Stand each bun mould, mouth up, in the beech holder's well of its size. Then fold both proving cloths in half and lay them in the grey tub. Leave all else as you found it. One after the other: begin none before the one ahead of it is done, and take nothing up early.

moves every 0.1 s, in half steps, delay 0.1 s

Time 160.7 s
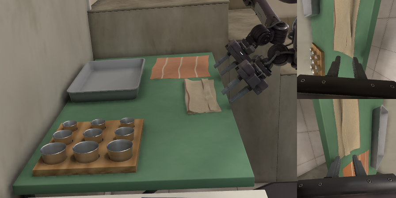C521 R559631644422562504438422503030e612567711 L554631568422563504563578497030e597565497

R498500499499500492496e505494506 L498500503500500493497e503492492
R493500500498500489500 L495500504500500487500e502486487
R491502498499500484493e503488512 L495502504499502484500
R488502496499500479500 L491502506500502480496
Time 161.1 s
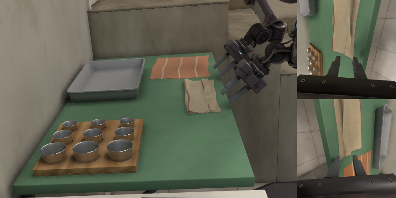C521 R558632644426567504433426504030e613566713 L553631569427568504568573496027e597562495

R488502493497500475500 L490502507498500476492
R486500495498500476496 L491502506498500476500
R488500496500500477500 L492500507500500477500e521474473
R492500494499500479496e531484519 L494500508501500478496e538486476
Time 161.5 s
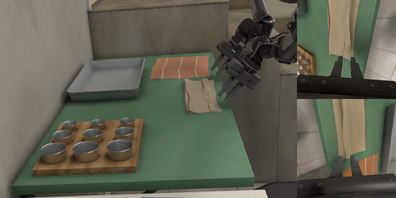C521 R554632643440580504420440505019e611560717 L550632570440580503580560496019e597557490

R495500494497498480500e554502506 L497500508500502480500e548502486
R495500494497498480500e563522490 L498498509499502482500e554524501
R494500495499498482496e564540468 L498500506499502482496e563544520
R491498496500498480500e566560442 L492500507499502482500
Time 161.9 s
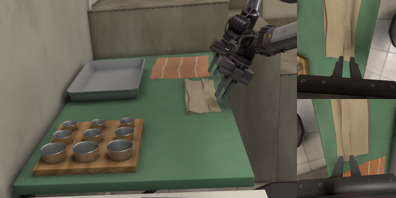C521 R552632642451587502413451506015e620562717 L549632572451587503587550495015e605558489

R490498497500498480500e571574410 L490500503497500480500
R490500503500500480500e570578382 L490500500499500479500e575592607
R490502503500500480500e552572362 L491500498499500479500e562588633
R489500502500500480500e531560353 L490498500497500480500e549576658
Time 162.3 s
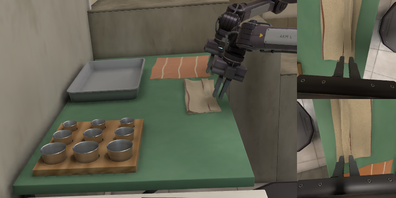C521 R550632641465594502407465505011e635577699 L547632573465593503593536495011e621575504

R489500502500500480496 L492498501497500480496e538558677
R490500500500502477500 L492500504497502478500
R492500497498502476500 L494502505498502476500e504512666
R496498495498500483500 L496500505498502483500e500500586
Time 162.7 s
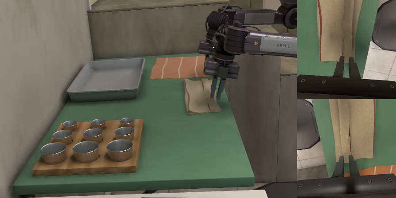C521 R548633642481598502402481506011e639587667 L545633573481598502598520495011e630587542

Le504500508
Le509500474
R501498498 Le510500470
Le509500472
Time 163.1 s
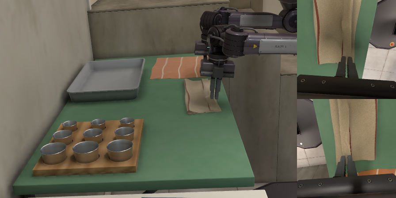C521 R547633641489599501401489506004e637587657 L545633573488599501599512494004e632587550

L499498502e508498476
R500498500500500500495 L499498502500500500495e506498479
R500500500500500493500 L502500501499500494500e498500503
R498500499499500484500 L502500501498500486500e483502535
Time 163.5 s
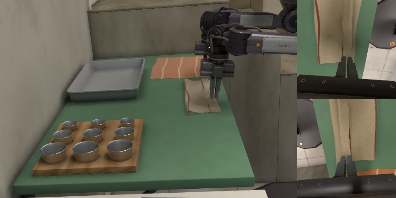C521 R547633641490599501401490506004e636587655 L544633573489599501599511494004e633587547

R492504497499500484500 L493506502499500484500
R488512496500500490500 L486512505501500488500
R488518499499500494500 L488518506499500494500
R493522500 L494520505
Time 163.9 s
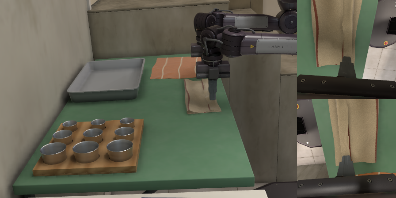C521 R545635640499600500400499506000e630587650 L543635574499600501600501494000e629587553

R497520500 L497520500
R497514500 L498514499
R500508500 L500508500
hold
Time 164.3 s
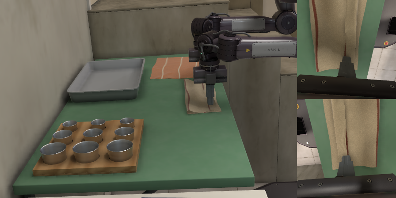C521 R543639641500600500400500506000e628588652 L541639574499600500600501494000e626588551

hold
R502504501 L501502498501498498500
R500506500 L502504497
R500506500 L501506498
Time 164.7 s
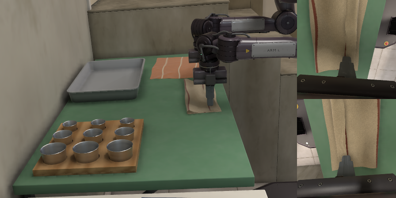C521 R543640641500600500400500506000e628588653 L541640574500600500600500495000e626588551

R502506501 L503506500
R502506501 L503504500
R503502500502500501500 L503504500
R501500498
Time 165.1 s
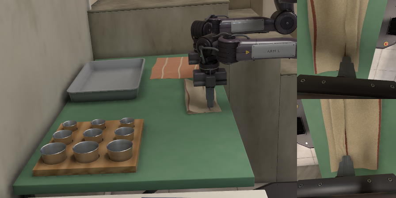C521 R543642641500600500400500506000e628588655 L541641574500600501600500495000e626588550

R503500500
R504500501 L503498500
R507498500 L507498500
R511498498 L511498498
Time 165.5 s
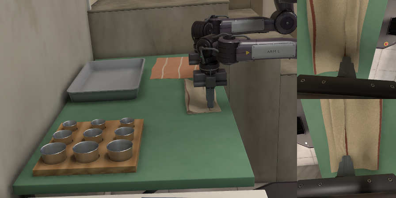C521 R543642641500600501400500506000e628588655 L542642574500600501600500495000e626588550

R514500498 L514498498
R513500500 L513500500
R513498500 L512500501
R513498500 L513498500
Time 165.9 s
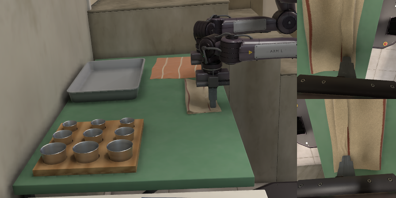C521 R546642640499600501400499506000e630588656 L544642574500600501600500495000e628588550

R513500500 L513498500
R510500500 L511500498
R508500499 L508500499
hold
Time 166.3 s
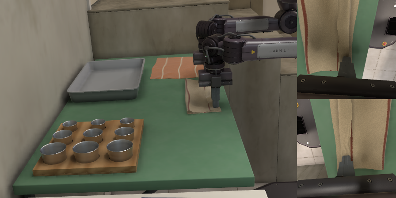C521 R548642640499600501400499506000e633588656 L546642574500600501600500495000e631587549

R503498500 L503498500
hold
hold
R502494501498500499500 L500496500
R500490500 L496492502497502500500
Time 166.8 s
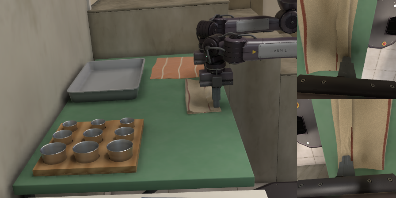C521 R548642640500600500400500506000e633588655 L547641574500600501600500495000e631587549

R497492500 L489490502
R493494500 L482494501
R492498501 L479498501
R494502501 L482502501
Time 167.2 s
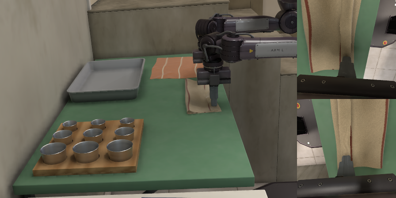C521 R547640640500600500400500506000e631588653 L543640574500600499600500494000e627588550

R497504500 L492504501
R500506500 L499506502
R503506500 L502506501
R503504500 L503506500
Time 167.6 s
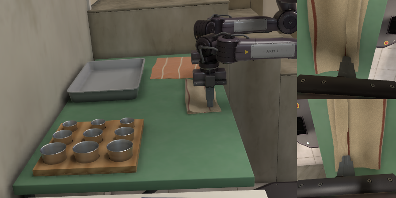C521 R546642641500600500400500506000e631588655 L541642574500600499600500494000e625588549

hold
hold
R504502498 L504500498
R508500499 L508500499
R513500500 L511500498
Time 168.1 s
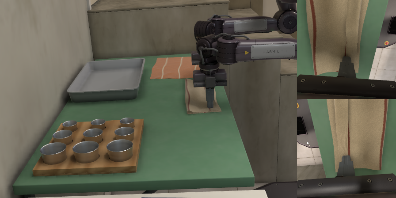C521 R547642640500600500400500506000e631588655 L542642574500600499600500494000e626588549

R513502500 L513500500
R513502500 L513500500
R516500499 L513500500
R516500499 L514500498
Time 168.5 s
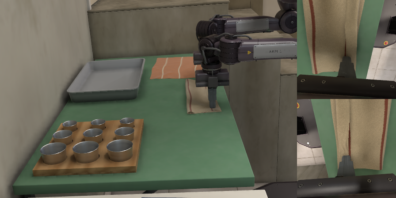C521 R548642640500600500400500506000e633588655 L544642574500600499600500494000e628588548

R513502500 L514500498
R512502501 L511500498
R510500500 L508500499
R507500500
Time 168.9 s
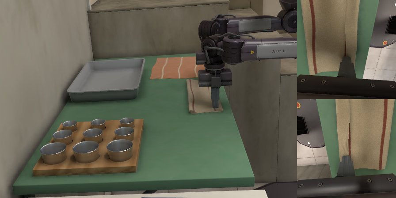C521 R551642640500600500400500506000e636587655 L546642574500600499600500494000e630587548

hold
L502500501
hold
hold
R502492501e495492496 L503490500e499492502
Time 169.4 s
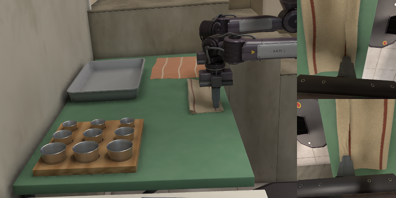C521 R551642640500600500400500506000e636587655 L546642574500600499600500494000e630587548

R502476501e495476496 L503474500e499474502
R501458498e497462498 L502458501e499462502
R501448498e498458493 L502450501e499458504
R503450500e498458493 L503452500e499458504
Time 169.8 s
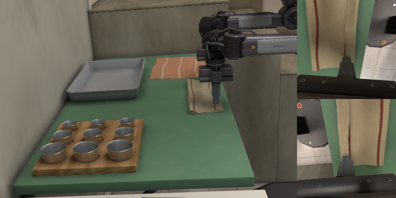C521 R551637640500600500400500506000e636583654 L546637574500600499600500494000e630583548

R503454500e500458497 L501456498e498460503
R501460498e499460502 L500460500e497460500
R500470500e496462509 L502468501e496460495
R502486501e496474512 Le498474493
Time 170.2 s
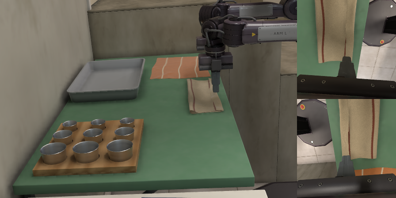C521 R552626640500600500400500506000e636571654 L546626574500600499600500494000e630571548

Re498492506
L501498498
hold
hold
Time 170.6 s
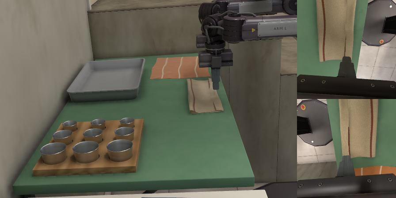C521 R552625640500600500400500506000e636570655 L546625574500600499600500494000e630570548

R502498501500504500510 L502498501500498500510
R500498503500510500500 L503498502
R499498504500518500500
R499498504500524500515 L503500502500500500515
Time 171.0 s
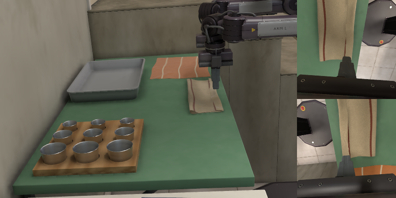C521 R551625641500600500401500511000e636570655 L547625574500600499600500495000e630570548

R500498507500528500500 L505500504500498500500
R500498507500532500505 L506498505500496500507
R498500509500536500500 L506498505
R498500509500536500505 L506498505500498500505
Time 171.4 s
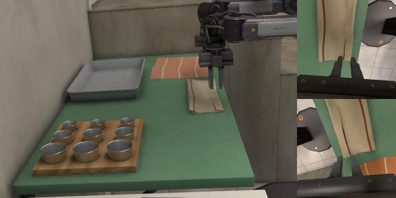C521 R551625642501600500406501534020e636570656 L547625575500600499600500497020e631570548

R498498509500536500500 L504500505
R500498507500536500505 L504500505500498500505
R500498507500536500500 L505498504502496501500
R500498507500536500505 L506498505502496501505
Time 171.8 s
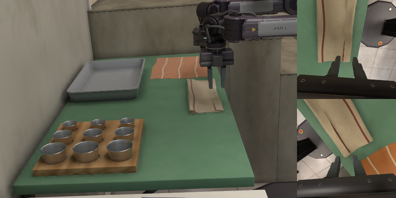C521 R550625644501600499419501559030e637570656 L548625576500600500600500498030e631570547

R500500507500536500500 L506500505
R498500509502536501505 L506500505500498500505
R498500509502536501500 L505500504
R498500509500534500500 L505498504500498500500
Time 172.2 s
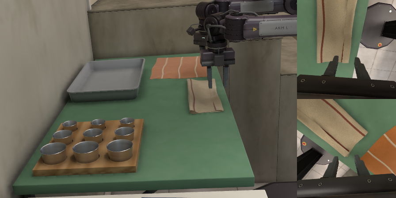C521 R549625646500600500439500579040e637570658 L549625577500600500600500500040e632570547

R498498506500534500500 L506498505500498500500
R498498506500536500500 L506500505500498500500
R498498509500536500500 L505500504500498500500
R498500509500536500500 L505500504500498500500
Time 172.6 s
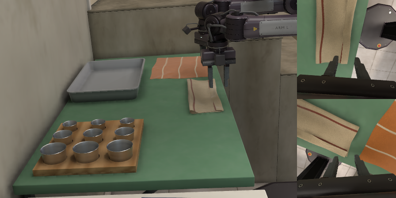C521 R549625648500600500463501593040e637570658 L550625578500600500600500502040e632570546

R500500507500536500500 L505498504500496500500
R500498507500534500500 L505498504
R498498509500534500500 L506500505500498500500
R498498509500536500500 L505500506500498500500
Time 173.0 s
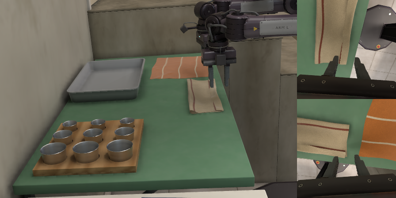C521 R548625650501600499490501599040e637570659 L550625579500600500600500504040e632570546

R500498507502536501500 L504498505500498500500
R500498507502536501500 L505498504500498500500
R498500509500536500500 L506498505500498500500
R498500509500536500500 L506500505500498500500
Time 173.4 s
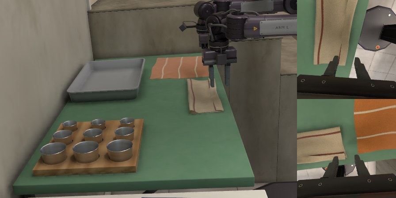C521 R547625651500600500518500598040e637570660 L551625580500600500600500506040e632570546

R498500509500536500500 L505500504502496501500
R498498509500536500500 L505500504
R498498506500536500500 L505498504500498500500
R498498506500534500500 L505498504500498500500
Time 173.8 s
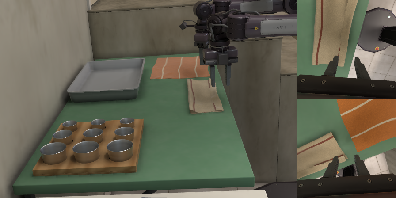C521 R547625653500600499542500591040e637570660 L552625581500600500600500507040e633570545

R498500509500536500500 L504498505500498500500
R498500509502536501500 L505500506500498500500
R498498509502536501500 L506500505500498500500
R500498507500536500500 L505498504500498500500
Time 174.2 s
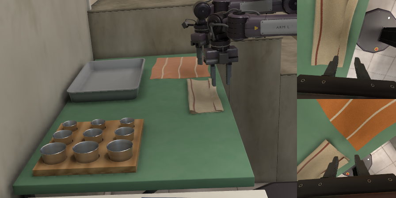C521 R546625655500600500568500574040e636570662 L553625583500600500600500509040e633570545

R500498507500534500500 L505498504500496500500
R497498508500534500500 L505500504
R497498508500536500500 L505500504
R500500507500536500500 L505498504500498500500
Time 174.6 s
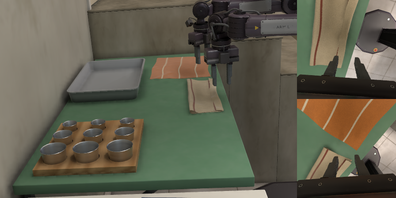C521 R545625657500600500585500552040e635570662 L553625584500600500599500511040e633570544

R500500507500536500500 L506498505500496500500
R498498509500534500500 L506500505
R500498507502530501500 L505500504
R501498506502526501500 L503498502500498500500
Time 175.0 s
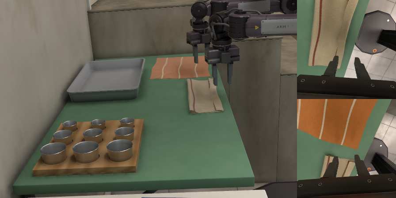C521 R544625659500600500596500527040e634570663 L554625585501600500599499513040e633570544

R499498504500518500500 L503498502
R499500502500512500500
hold
R503498500500502500500
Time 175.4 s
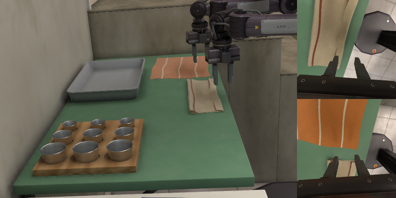C521 R544625660500600500599500515040e633570663 L554625585501600500599499514040e633570544

hold
hold
hold
B505495496
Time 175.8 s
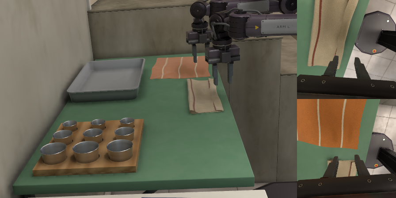C521 R544625660500600500599500514040e633570663 L554625585501600500599499514040e633570544

B512486488
B521475481
B528467474
B534460469
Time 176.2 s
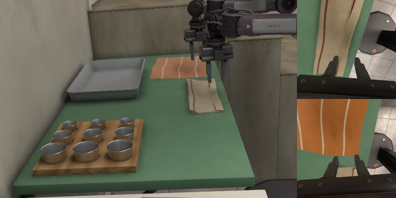C521 R540624674500600500600500509040e629570673 L546625599500600501600500509040e622570555

B537455465
B539453464
B539454464
B537456465
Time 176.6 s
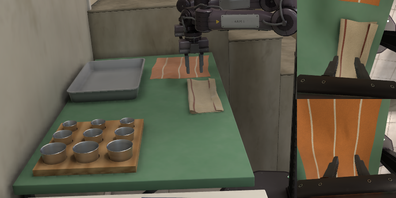C521 R532625708500600500600500498040e621570696 L530625632501600500600499497040e601570579

B532461469
B527468475
L505498494502500501500 B521476481
B513485488
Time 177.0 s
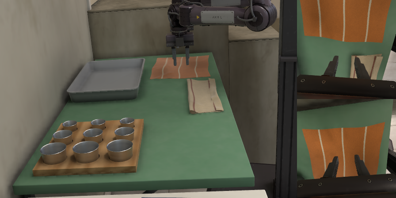C521 R530625732500600499599500490040e618570713 L522625657500600500599500489040e588569597

hold
hold
hold
hold
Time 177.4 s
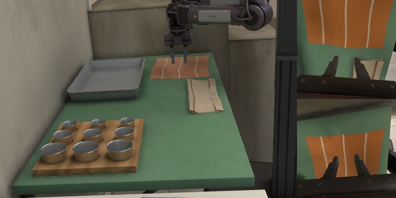C521 R530624733500600500599500489040e618570714 L521625658500600501599500488040e587569598

hold
L498500506
hold
hold
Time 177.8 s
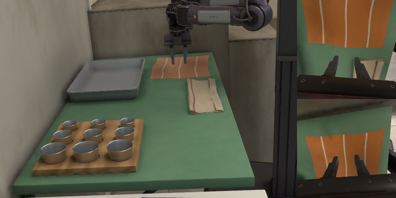C521 R529625734500600500599500489040e617570714 L521625659501600500599500488040e587570599

hold
hold
R500504503 L500504503
R500510510500500500497 L500510510500500500497
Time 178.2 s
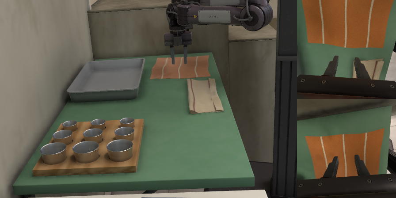C521 R530625734500600500599500489040e617570714 L521625659500600500599500488040e586570599

R499516517 L501516518
R500522523 L503524522
R502530524 L503530522
R502536524 L501536521
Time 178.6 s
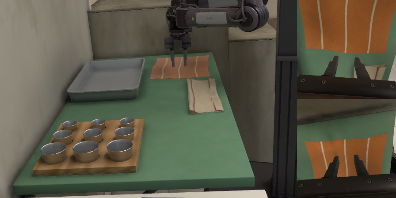C521 R529630739500600500599500489037e615571712 L521631664500600500599500488037e582570599

R499536517 L501536516
R500534507 L501534508
R502528501 L503528502
R503522500 L503522500
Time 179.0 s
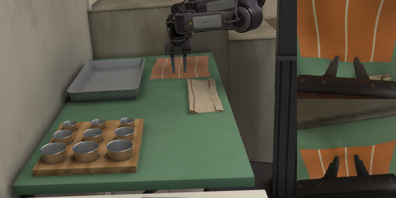C521 R529638741500600500599500489037e612571709 L521638666500600500599500489037e577571598

R503516500 L501516498
R501510498 L501512498
R501504498
hold
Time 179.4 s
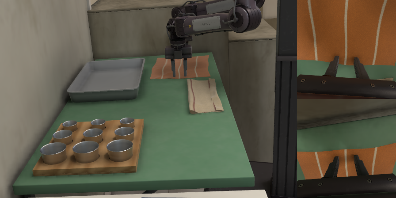C521 R529641741500600500599500489037e612571709 L521641666500600500599500489037e576571598

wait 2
R503502500 L501502498
R501504498 L501504498
R501504498 L501504498
R500504500 L503504500
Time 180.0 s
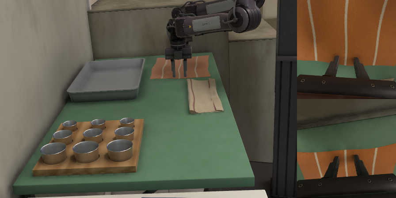C521 R529642741500600500599500489037e611571708 L521642666500600500599500488037e576571598

R503504500 L503506500
R503506500500500500497 L503506500500500500497
R501506498500500500496 L503506500500500500496
R503506500500500500509 L503506500500500500509
